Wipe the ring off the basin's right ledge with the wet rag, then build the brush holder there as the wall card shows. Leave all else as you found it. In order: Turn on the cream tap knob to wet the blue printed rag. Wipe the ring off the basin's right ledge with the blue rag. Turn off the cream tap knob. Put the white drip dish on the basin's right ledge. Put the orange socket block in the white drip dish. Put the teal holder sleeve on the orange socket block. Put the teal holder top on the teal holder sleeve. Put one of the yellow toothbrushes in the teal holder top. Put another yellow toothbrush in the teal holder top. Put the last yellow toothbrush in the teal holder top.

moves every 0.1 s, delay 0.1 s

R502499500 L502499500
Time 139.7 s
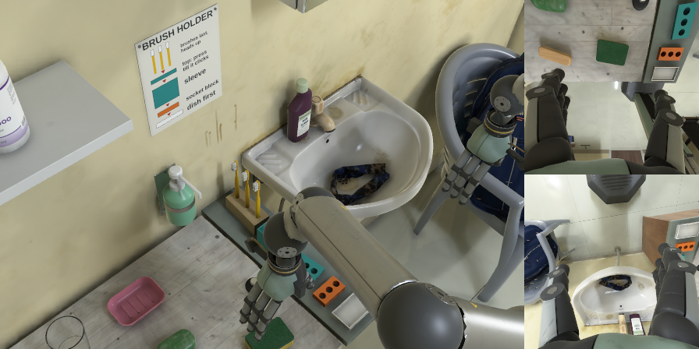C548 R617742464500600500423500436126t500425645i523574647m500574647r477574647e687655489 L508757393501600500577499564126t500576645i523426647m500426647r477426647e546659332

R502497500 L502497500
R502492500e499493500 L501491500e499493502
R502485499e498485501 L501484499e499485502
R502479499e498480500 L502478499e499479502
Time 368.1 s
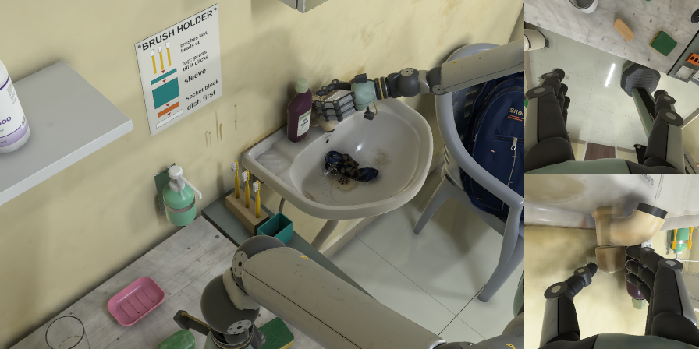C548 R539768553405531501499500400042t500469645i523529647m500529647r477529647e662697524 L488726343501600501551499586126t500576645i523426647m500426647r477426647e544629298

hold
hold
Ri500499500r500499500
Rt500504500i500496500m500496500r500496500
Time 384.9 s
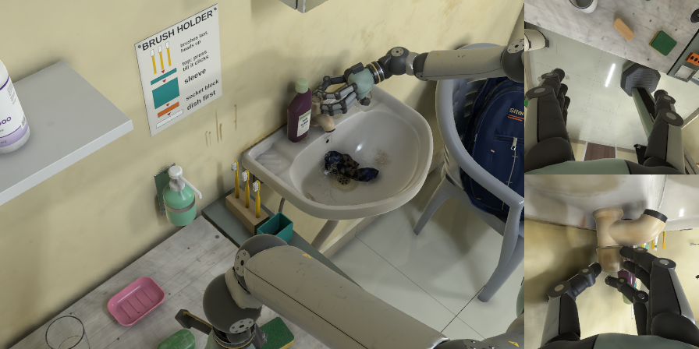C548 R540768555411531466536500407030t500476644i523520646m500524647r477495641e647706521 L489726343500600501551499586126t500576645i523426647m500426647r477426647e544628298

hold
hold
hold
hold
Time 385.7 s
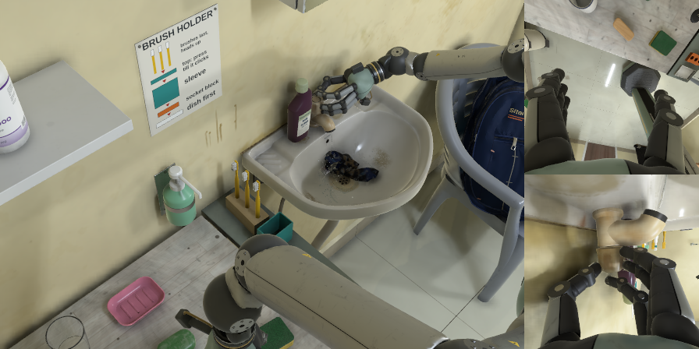C548 R540768555411531466536500407030t500477644i523520646m500524647r477495641e647706521 L489726344500600501551499586126t500576645i523426647m500426647r477426647e544628298

R485498490500497501500
R484498489
hold
hold
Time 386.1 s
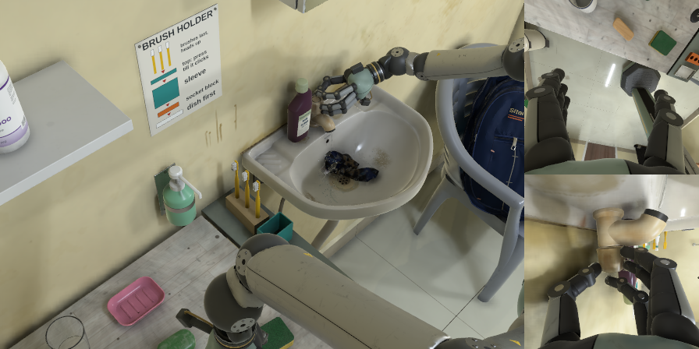C548 R539768555411532467535500406030t500477643i523521646m500525646r477495641e647705522 L489726344500600501551499586126t500576645i523426647m500426647r477426647e544629298

hold
hold
hold
hold
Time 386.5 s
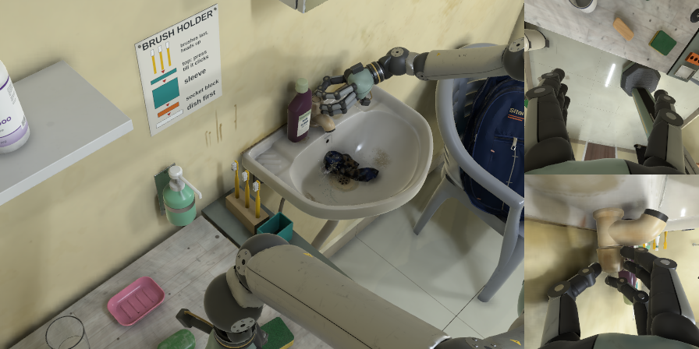C548 R539768555411532467535499406030t500477643i523521646m500525646r477495641e647705522 L489726344500600501551499586126t500576645i523426647m500426647r477426647e544629298

hold
hold
hold
hold
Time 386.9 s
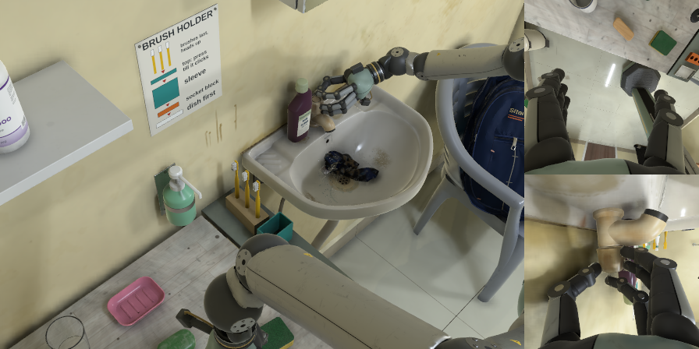C548 R539768555411532467535499406030t500477643i523521646m500525646r477495641e647705522 L489726344500600501551499586126t500576645i523426647m500426647r477426647e544629298

hold
hold
hold
hold
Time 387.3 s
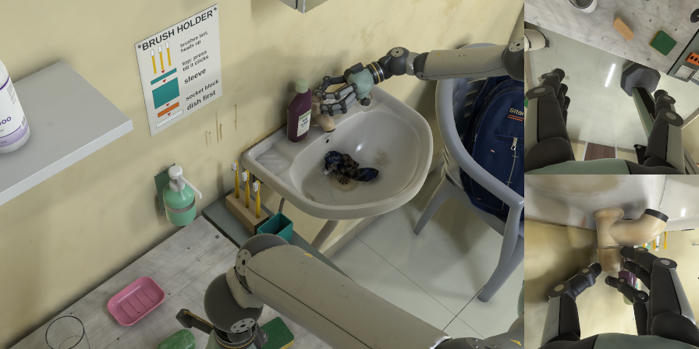C548 R539768555411532467535499406030t500477643i523521646m500525646r477495641e647705522 L489726344500600501551499586126t500576645i523426647m500426647r477426647e544629298

hold
hold
hold
hold
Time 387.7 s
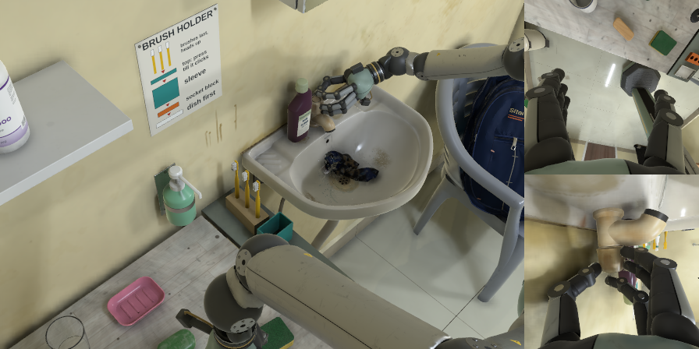C548 R539768555411532467535499406030t500477643i523521646m500525646r477495641e647705522 L489726344500600501551499586126t500576645i523426647m500426647r477426647e544629298

hold
hold
hold
hold
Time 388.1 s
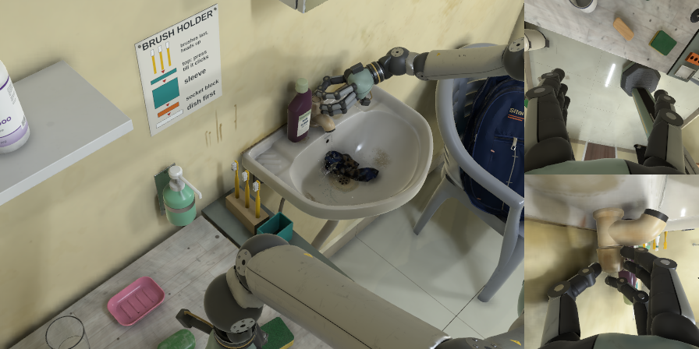C548 R539768555411532467535499406030t500477643i523521646m500525646r477495641e647705522 L489726344500600501551499586126t500576645i523426647m500426647r477426647e544629298

hold
hold
hold
hold
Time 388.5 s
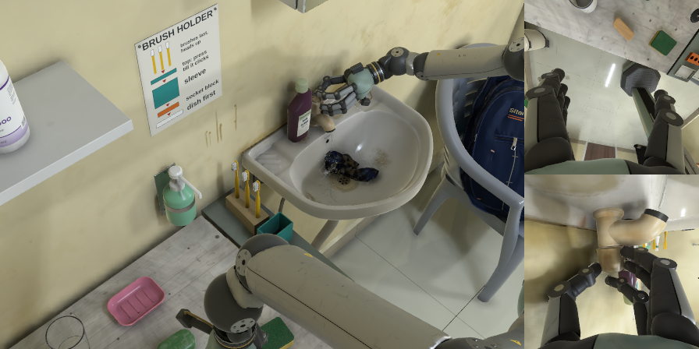C548 R539768555411532467535499406030t500477643i523521646m500525646r477495641e647705522 L489726344500600501551499586126t500576645i523426647m500426647r477426647e544629298

hold
hold
hold
hold
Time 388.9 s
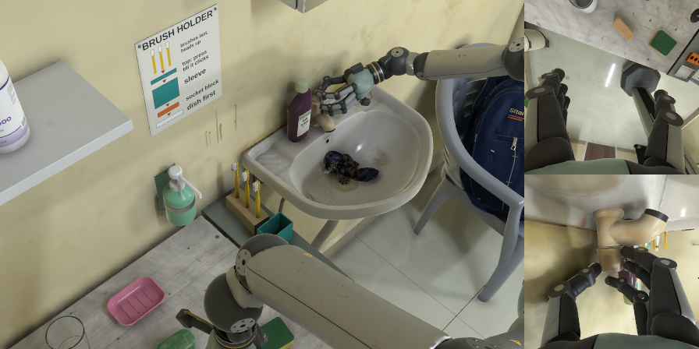C548 R539768555411532467535499406030t500477643i523521646m500525646r477495641e647705522 L489726344500600501551499586126t500576645i523426647m500426647r477426647e544629298

hold
hold
hold
hold
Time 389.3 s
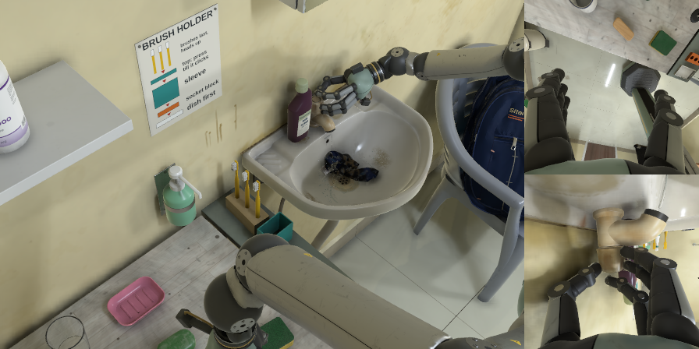C548 R539768555411532467535499406030t500477643i523521646m500525646r477495641e647705522 L489726344500600501551499586126t500576645i523426647m500426647r477426647e544629298

hold
hold
hold
hold
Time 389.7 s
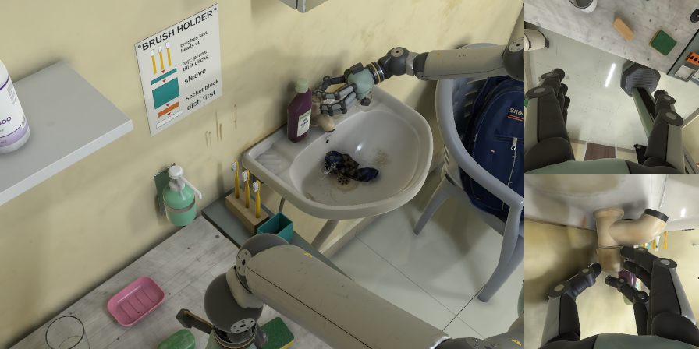C548 R539768555411532467535499406030t500477643i523521646m500525646r477495641e647705522 L489726344500600501551499586126t500576645i523426647m500426647r477426647e544629298

hold
hold
hold
hold
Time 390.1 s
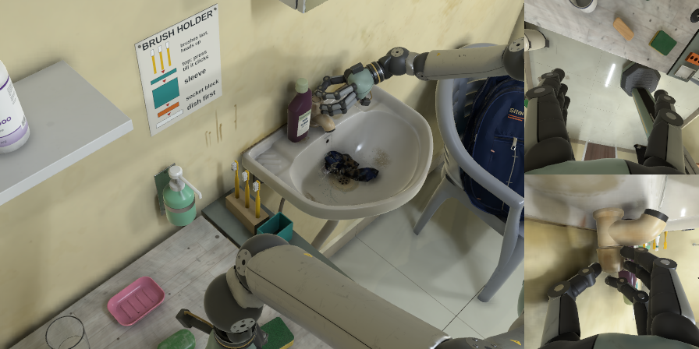C548 R539768555411532467535499406030t500477643i523521646m500525646r477495641e647705522 L489726344500600501551499586126t500576645i523426647m500426647r477426647e544629298

hold
hold
hold
hold
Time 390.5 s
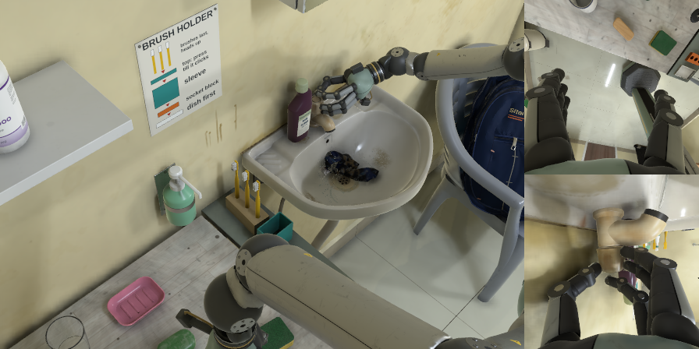C548 R539768555411532467535499406030t500477643i523521646m500525646r477495641e647705522 L489726344500600501551499586126t500576645i523426647m500426647r477426647e544629298

hold
hold
hold
hold
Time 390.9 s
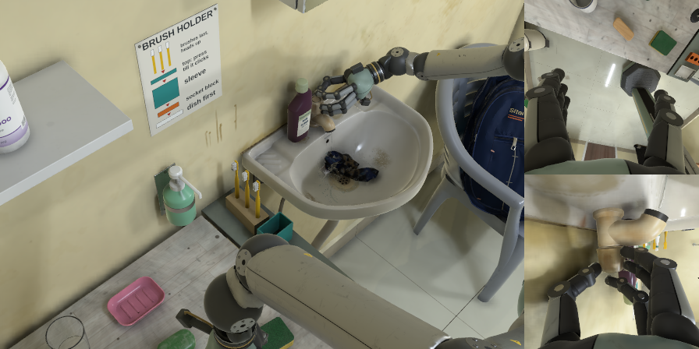C548 R539768555411532467535499406030t500477643i523521646m500525646r477495641e647705522 L489726344500600501551499586126t500576645i523426647m500426647r477426647e544629298

hold
hold
hold
hold
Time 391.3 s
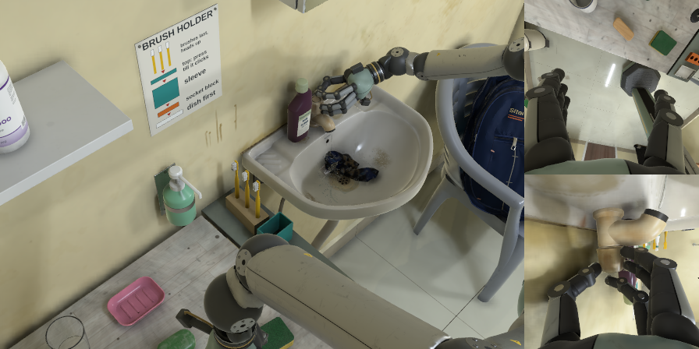C548 R539768555411532467535499406030t500477643i523521646m500525646r477495641e647705522 L489726344500600501551499586126t500576645i523426647m500426647r477426647e544629298

hold
hold
hold
hold
